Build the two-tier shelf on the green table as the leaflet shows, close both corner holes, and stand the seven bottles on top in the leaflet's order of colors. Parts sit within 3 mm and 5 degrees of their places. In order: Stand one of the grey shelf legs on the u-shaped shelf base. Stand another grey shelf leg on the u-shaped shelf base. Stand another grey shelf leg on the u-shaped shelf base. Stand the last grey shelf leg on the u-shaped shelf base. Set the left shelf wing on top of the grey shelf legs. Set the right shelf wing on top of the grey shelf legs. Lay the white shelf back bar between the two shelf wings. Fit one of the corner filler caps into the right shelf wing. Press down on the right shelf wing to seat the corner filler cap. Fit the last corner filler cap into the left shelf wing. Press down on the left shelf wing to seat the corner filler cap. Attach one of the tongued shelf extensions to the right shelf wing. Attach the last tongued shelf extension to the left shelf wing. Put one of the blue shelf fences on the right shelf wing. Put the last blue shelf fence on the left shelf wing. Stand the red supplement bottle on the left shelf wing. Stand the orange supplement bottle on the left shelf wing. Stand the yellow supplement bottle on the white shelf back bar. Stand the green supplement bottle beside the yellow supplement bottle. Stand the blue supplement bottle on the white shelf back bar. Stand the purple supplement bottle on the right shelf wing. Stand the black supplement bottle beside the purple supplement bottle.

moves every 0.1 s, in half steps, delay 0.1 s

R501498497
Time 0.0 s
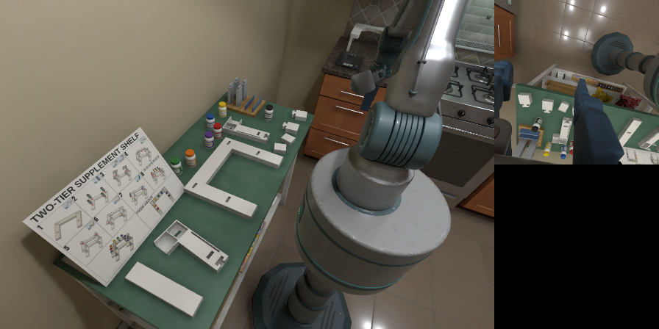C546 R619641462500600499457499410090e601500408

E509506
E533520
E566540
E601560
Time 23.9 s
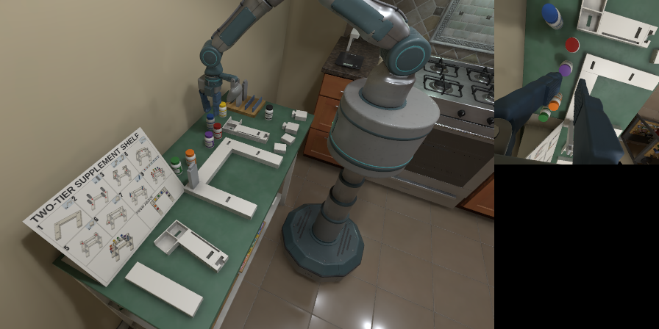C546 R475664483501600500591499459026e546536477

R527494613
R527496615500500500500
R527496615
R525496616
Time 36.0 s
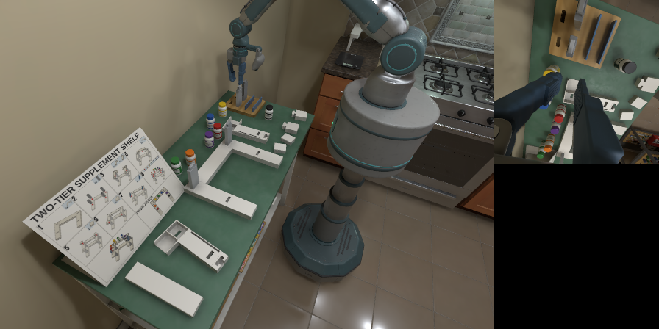C546 R498663547501600499591499459026e559534511

R510520570
R505532540
R501530513
R500514500
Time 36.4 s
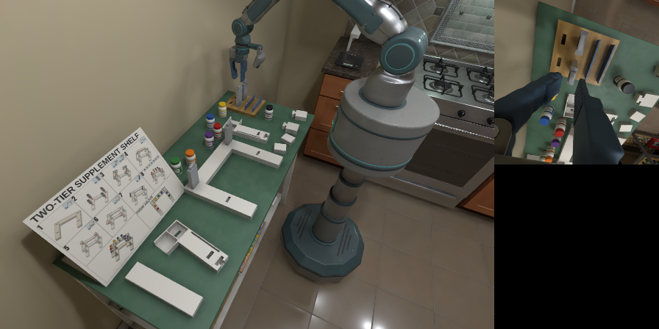C546 R499669557501600499591499459026e558541518

hold
R503496497
hold
hold
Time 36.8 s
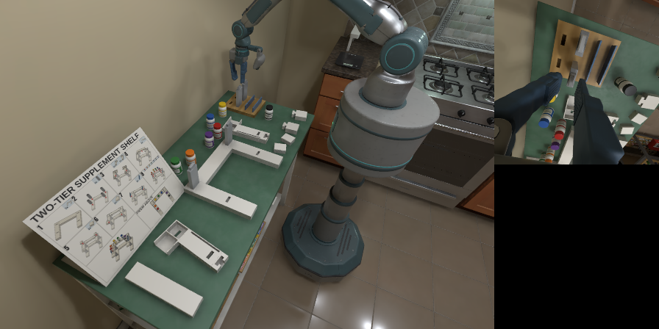C546 R499670557500600500591499459026e558541517

hold
R500498496
hold
R500498496
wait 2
R503516497500498500500
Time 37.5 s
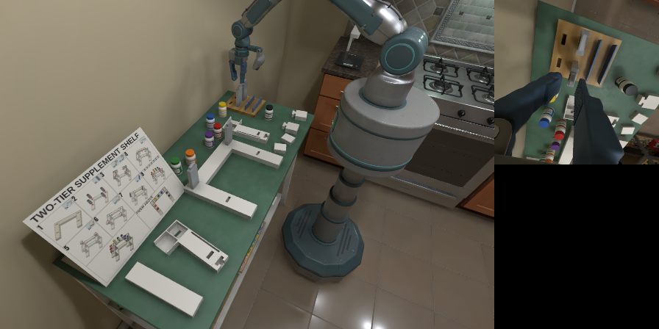C546 R499670557500600500591500459026e558541517

R505536496500496500500
R505552496
R503554497
R501550497
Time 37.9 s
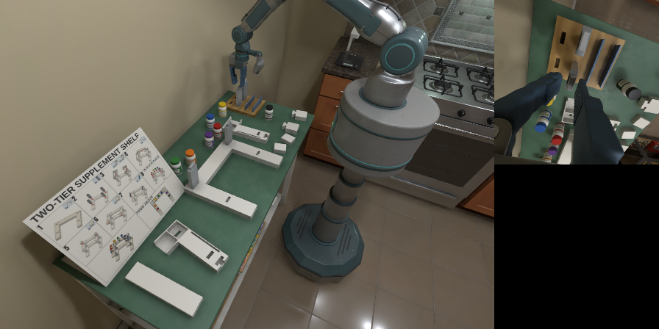C546 R499678557501600500592499461026e556548519

R499544498
R500534500
R500522500
R498508501
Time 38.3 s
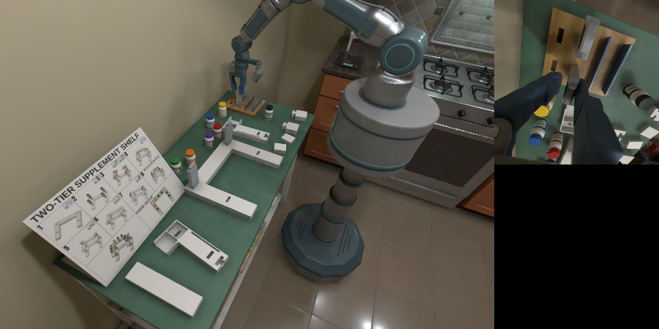C546 R499687557501600500592499461026e554554520

R499500498
hold
R503498497500500500474
hold
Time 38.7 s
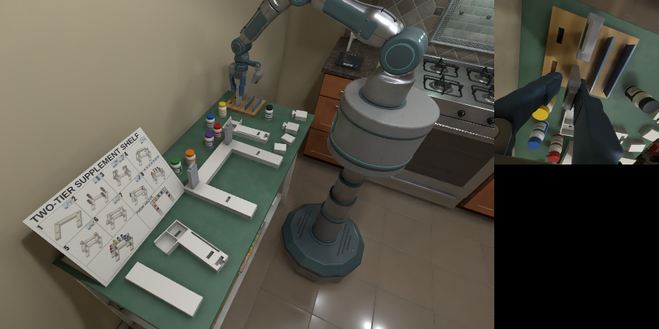C546 R499688557501600500592499461026e554554520

R500496500
hold
hold
R501498497
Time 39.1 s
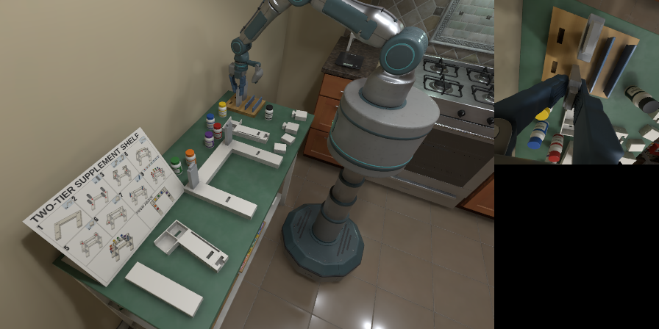C546 R498688557501600500592499461015e554554520

hold
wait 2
R503470497
R503442492
R509420470
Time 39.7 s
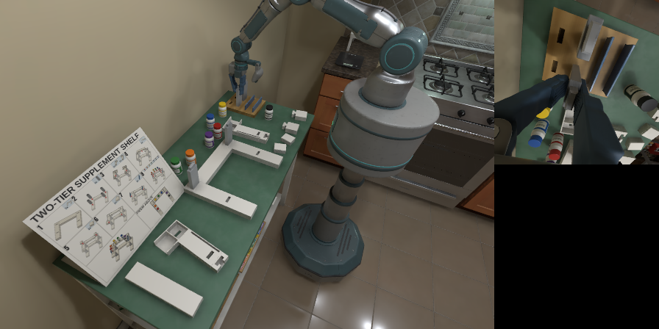C546 R498682557500600500592500461015e555550519

R518422442
R522438416
R526460399
R528482389
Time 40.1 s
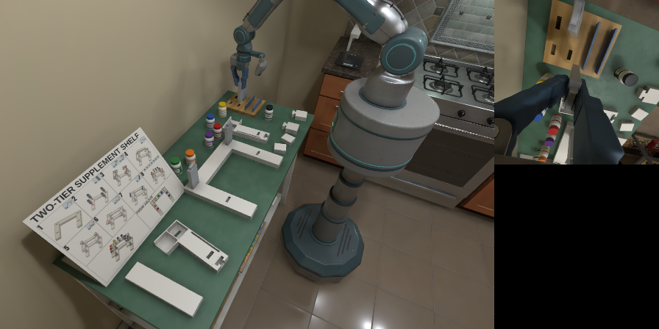C546 R503670541500600500592500461015e558534510

R529492387
R532498388
R532498388497502499500
R532498388
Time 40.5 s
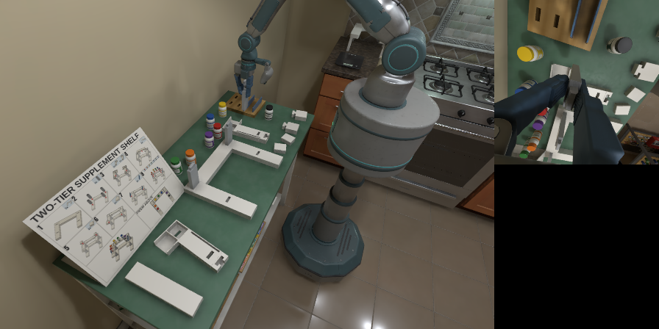C546 R509670519500600500592500460015e558526498

R529498389
R529498388
R530500388
R531498389
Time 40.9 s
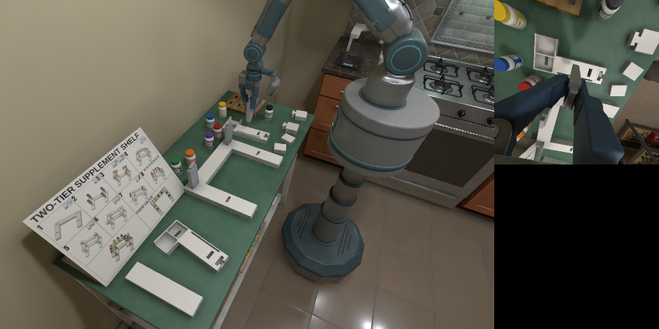C546 R514670496501600500592499460015e557521485

R531498389
R531498389
R531500389
R529508399497502499500
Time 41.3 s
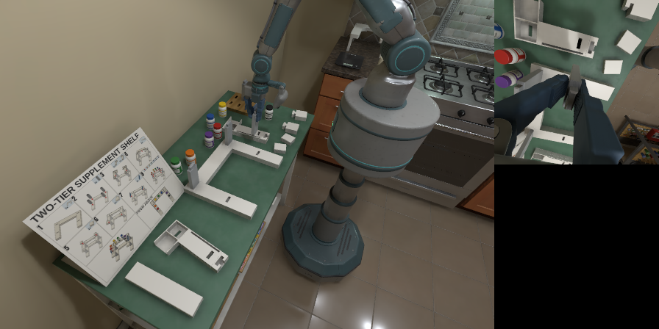C546 R520670473501600500592500460015e558518470

R524518412
R516530444
R511534471
R505524491
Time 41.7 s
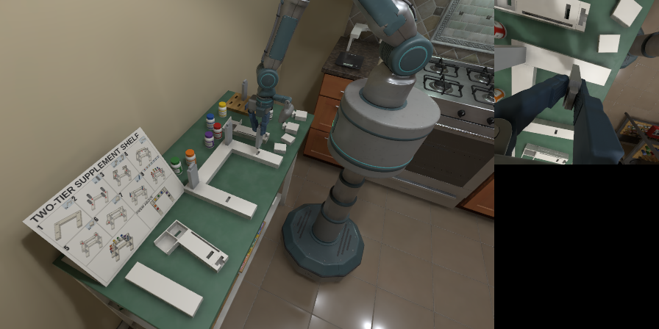C546 R524676460501600500591499459015e555521462

hold
hold
hold
hold
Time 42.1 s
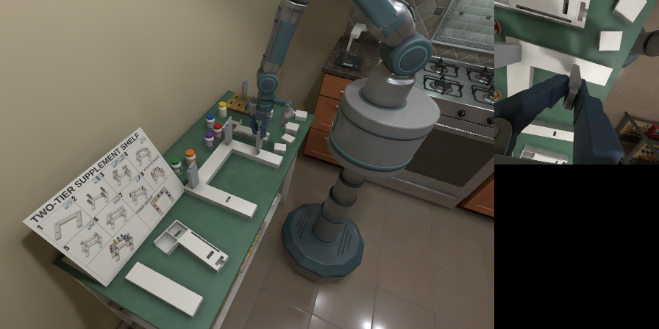C546 R524677460501600499591499459015e554522462

hold
R504498505
hold
hold
hold
